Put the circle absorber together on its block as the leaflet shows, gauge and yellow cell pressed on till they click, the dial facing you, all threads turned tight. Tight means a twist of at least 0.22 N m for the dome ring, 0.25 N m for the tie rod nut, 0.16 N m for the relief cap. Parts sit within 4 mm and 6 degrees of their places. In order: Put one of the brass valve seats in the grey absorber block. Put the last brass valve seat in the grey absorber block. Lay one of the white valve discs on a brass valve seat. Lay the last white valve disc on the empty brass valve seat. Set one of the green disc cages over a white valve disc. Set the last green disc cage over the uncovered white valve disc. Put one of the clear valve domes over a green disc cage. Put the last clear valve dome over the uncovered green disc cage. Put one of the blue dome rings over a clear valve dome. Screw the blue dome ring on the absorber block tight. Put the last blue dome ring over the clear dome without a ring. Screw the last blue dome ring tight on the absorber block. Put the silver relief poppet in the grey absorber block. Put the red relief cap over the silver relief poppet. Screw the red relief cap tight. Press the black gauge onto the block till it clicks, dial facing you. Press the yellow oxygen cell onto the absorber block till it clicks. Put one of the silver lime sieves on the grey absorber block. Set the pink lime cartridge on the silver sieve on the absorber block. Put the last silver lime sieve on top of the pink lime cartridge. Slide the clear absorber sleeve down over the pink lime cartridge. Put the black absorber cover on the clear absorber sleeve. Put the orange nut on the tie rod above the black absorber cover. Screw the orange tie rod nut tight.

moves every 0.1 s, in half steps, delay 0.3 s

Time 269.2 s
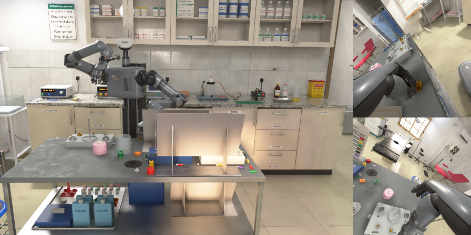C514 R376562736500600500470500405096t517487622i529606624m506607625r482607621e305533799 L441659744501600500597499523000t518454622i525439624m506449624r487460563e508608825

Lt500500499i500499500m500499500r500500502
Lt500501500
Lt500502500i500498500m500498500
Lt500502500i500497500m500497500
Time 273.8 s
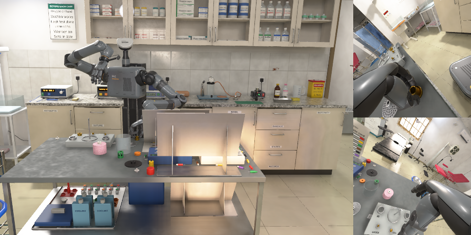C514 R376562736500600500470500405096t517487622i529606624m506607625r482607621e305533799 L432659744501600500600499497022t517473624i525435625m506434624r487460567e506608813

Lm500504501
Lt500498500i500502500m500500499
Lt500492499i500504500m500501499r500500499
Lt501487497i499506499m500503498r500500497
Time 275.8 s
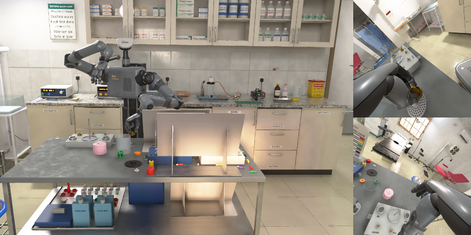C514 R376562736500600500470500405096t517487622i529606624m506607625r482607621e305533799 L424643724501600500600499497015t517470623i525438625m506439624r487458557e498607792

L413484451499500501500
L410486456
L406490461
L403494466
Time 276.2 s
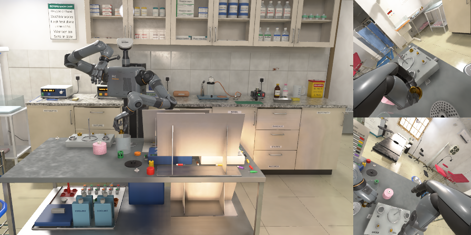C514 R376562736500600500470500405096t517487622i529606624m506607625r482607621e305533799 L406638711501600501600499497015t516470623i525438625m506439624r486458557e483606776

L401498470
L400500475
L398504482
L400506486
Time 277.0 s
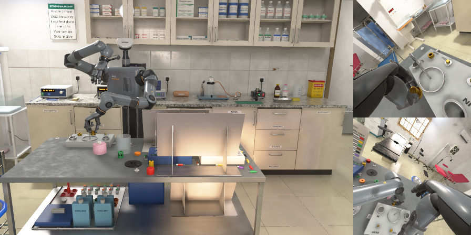C514 R376562736500600500470500405096t517487622i529606624m506607625r482607621e305533799 L363637699501600501600499498015t516470623i525438625m506439624r486458557e446599760

L405516531
L412516544
L433514549
L454510545
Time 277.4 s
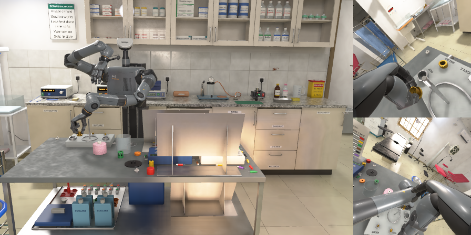C514 R376562736500600500470500405096t517487622i529606624m506607625r482607621e305533799 L341640702501600501600499498015t517470623i525438625m506439624r486458557e428595761

L478506527
hold
hold
hold
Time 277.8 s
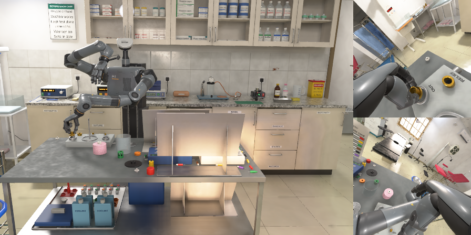C514 R376561736500600500470500405096t517487622i529606624m506607625r482607621e305533799 L330642711500600500600500498015t517470623i525438625m506439624r486458557e422597763

L504508499
L509516497
L509518497
L504518499
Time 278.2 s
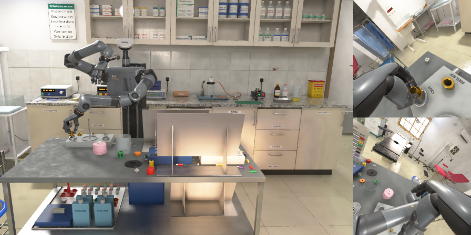C514 R376562736500600500470500405096t517487622i529606624m506607625r482607621e305533799 L330643710500600500600500498015t517470623i525438625m506439624r486458557e422597764

L500518500
L500518500
hold
L500504500
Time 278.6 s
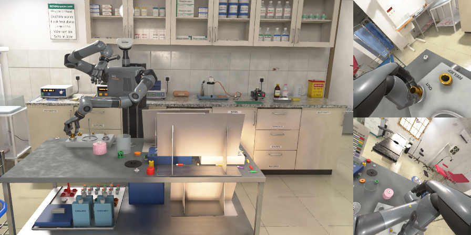C514 R376562736500600500470500405096t517487622i529606624m506607625r482607621e305533799 L331647710500600500600500498015t517470623i525438625m506439624r486458557e423598764

hold
hold
L500506500t501494499i500504499m500502500
Lt499500500i500501500m500501500
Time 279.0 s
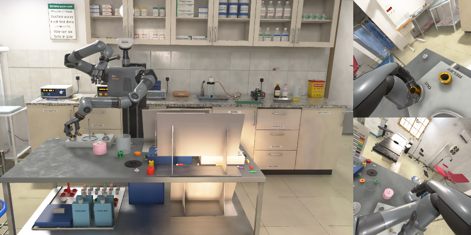C514 R376561736500600500470500405096t517487622i529606624m506607625r482607621e305533799 L331648710500600500600500498015t517470623i525438625m506439624r486458557e422598764

Lt500501500i500499500m500499500
Lt500502500i500499500m500498500
Lt500502500i500498500
Lt500503500i500497500m500497500
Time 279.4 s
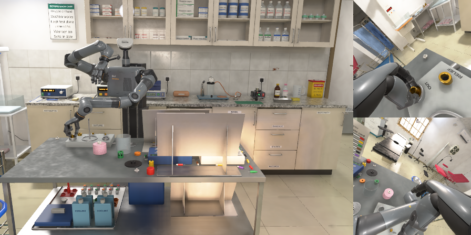C514 R376561736500600500470500405096t517487622i529606624m506607625r482607621e305533799 L331648710500600500600500498017t516471623i525437625m506438625r486458557e422598764

Lt500507500i501493499m500493499r500501504
Lt500508501i501492500m500494500r500502506
Lt500509501r500502507
Lt500505500i500499500r500501505
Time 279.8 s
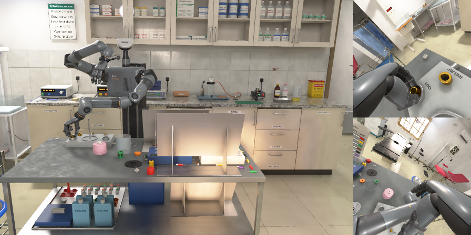C514 R376561736500600500470500405096t517487622i529606624m506607625r482607621e305533799 L331648710500600500600500498021t517472623i525434625m506434624r487458557e422598764

L501494501t500499500r500500504
L500476500m500498501
L490468515t500497500i500501500m500499500
L475476541r500500501
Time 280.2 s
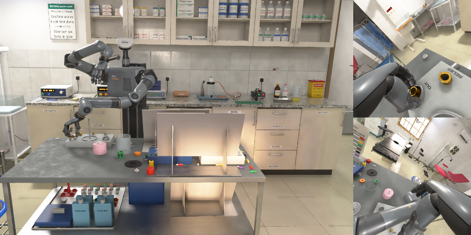C514 R376562736500600500470500405096t517487622i529606624m506607625r482607621e305533799 L331648710500600500600500498033t517479623i526429624m506430624r487460565e422598764

L469486566e510516507
L472486586e525516500
L489488597e538524502
L511490601e547534508
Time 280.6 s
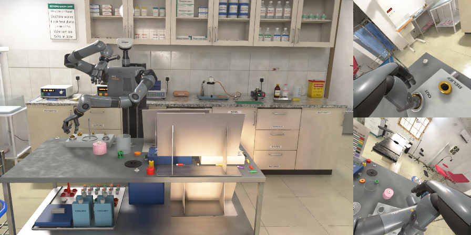C514 R376561736500600500470500405096t517487622i529606624m506607625r482607621e305533799 L327643718500600500600500498031t517477624i526430624m506429624r487460567e424600765

L536492594501502499500e556540512
L555494583
L574494567
L586494551
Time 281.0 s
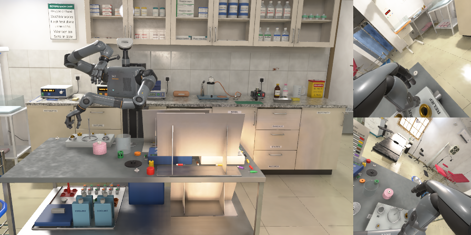C514 R376562736500600500470500405096t517487622i529606624m506607625r482607621e305533799 L328641739500600499600500497030t517477624i526430624m506429624r487460567e434607766

L594496534
L600496520
L602498507
L602496496
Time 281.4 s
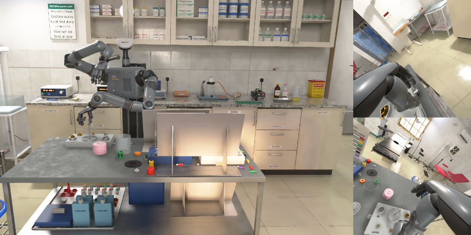C514 R376561736500600500470500405096t517487622i529606623m506607625r482607621e305533799 L346640752500600499600500497030t517477624i526430624m506429624r487460567e453614771

L592496489
L572498485
L545498486500500497500
hold
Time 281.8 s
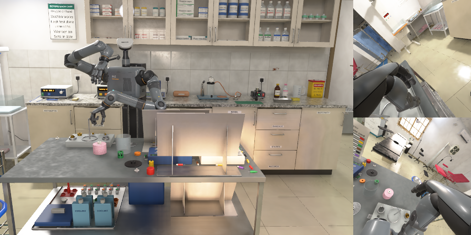C514 R376561736500600500470500405096t517487622i529606624m506607625r482607621e305533799 L368639753500600500600500497030t517477624i526430624m506429624r487460567e473613776

L503500497
hold
hold
hold
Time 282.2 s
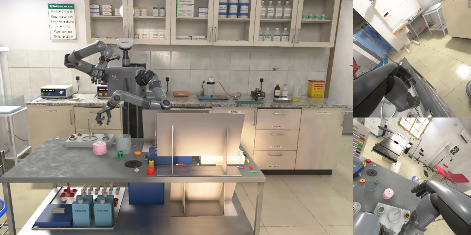C514 R376562736500600500470500405096t517487622i529606624m506607625r482607621e305533799 L373638752501600500600499497030t517477624i526430624m506429624r487460567e478612778

B499500501
B493500508
L500500500 B482500522
B470499539
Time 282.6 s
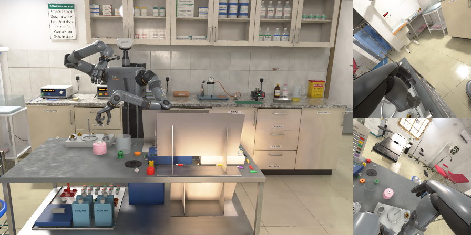C514 R376562736500600500470500405096t517487622i529606624m506607625r482607621e305533799 L374638751502600500600498497030t517477624i526430624m506429624r487460567e478612778

R510494513 L508496509 B459498553
R511494511 B451497562
R507496507 B445497567
B443496569
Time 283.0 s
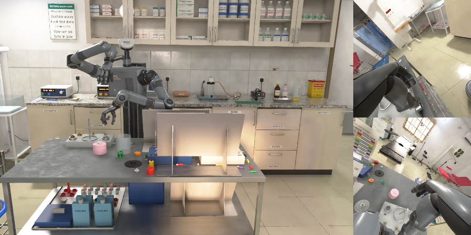C514 R391562745501600500480500402096t517487622i529606623m506607625r482607621e315533801 L388639760502600500600498507030t517477624i526430624m506429624r487460567e489612798

B444496568
B448497562
B455498552
B465498542
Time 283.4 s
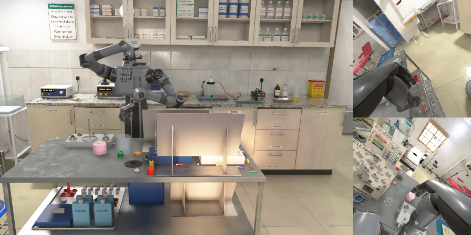C514 R422561771500600500502500400096t517487622i529606623m506607625r482607621e335533808 L415638785502600500596498528030t517477624i526430624m506429624r487460567e505612842

R496502493 L497502494 B476499530
R496504490 B488499512
R494504489 L497504491
L496502493
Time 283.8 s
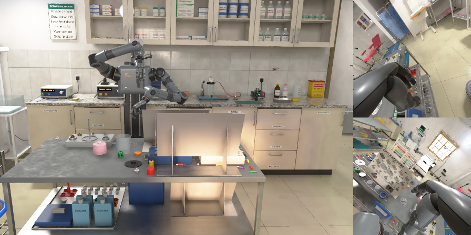C514 R438561791500600499515499401096t517487622i529606623m506607625r482607621e346533815 L429638804501600500591499541030t517477624i526430624m506429624r487460567e510612873

hold
hold
L501498504
hold
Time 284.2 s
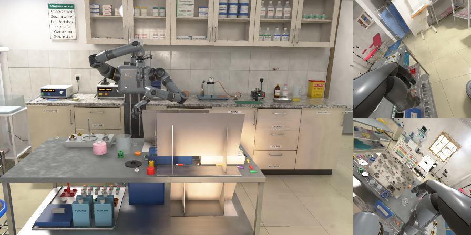C514 R436562790500600500515500401096t517487622i529606623m506607625r482607621e345533816 L428639803502600501591498541030t517477624i526430624m506429624r487460567e510612873

hold
hold
hold
B500500500
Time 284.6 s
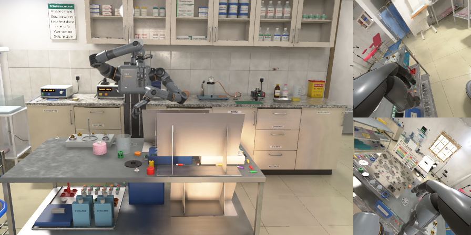C514 R437561791500600500515500401096t517487622i529606623m506607625r482607621e346533816 L428638804502600501591498541030t517477624i526430624m506429624r487460567e510612873

B504500503
B513500510
B524500520
B535501531
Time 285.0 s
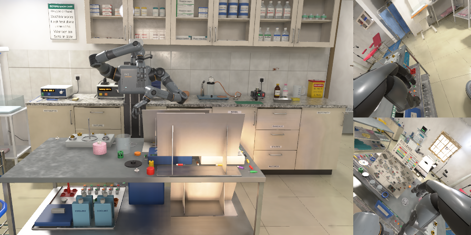C514 R437561791500600500515500401096t517487622i529606623m506607625r482607621e346533815 L428638804502600500591498541030t517477624i526430624m506429624r487460567e510612873

R506506489 B545502540
B552503545
B557503547
R503500500 L503500500 B560503548
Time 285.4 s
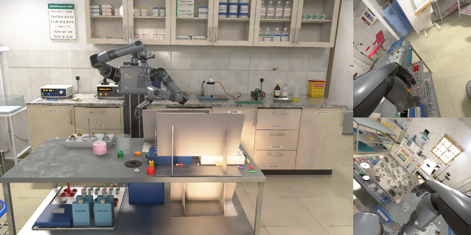C514 R449561779501600500523500403096t517487622i529606623m506607625r482607621e356533797 L439638791502600501588498548030t517477624i526430624m506429624r487460567e516612866

B561503548
B559504548
R503500500 B555503544
B549503536
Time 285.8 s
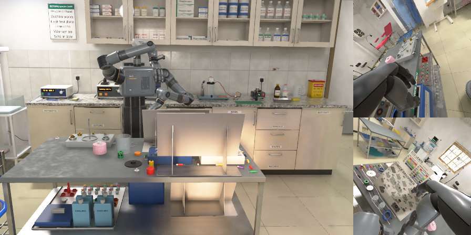C514 R474561761500600500537500407096t517487622i529606623m506607625r482607621e379533765 L462638772502600501580498560030t517477624i526430624m506429624r487460567e527612857

B541502529
B530502522
R491496506 B519501512
L494496506
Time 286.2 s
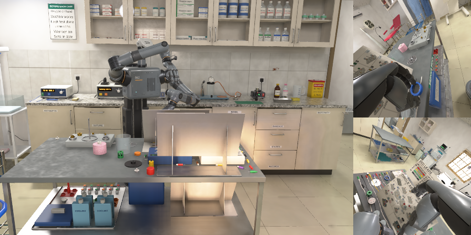C514 R497562748500600500548500412096t517487622i529606623m506607625r482607621e402533742 L484639758501600501572498569030t517477624i526430624m506429624r487460567e537612851

B501501492
B501501483
B502501470
R500502492 L500502494 B503501458
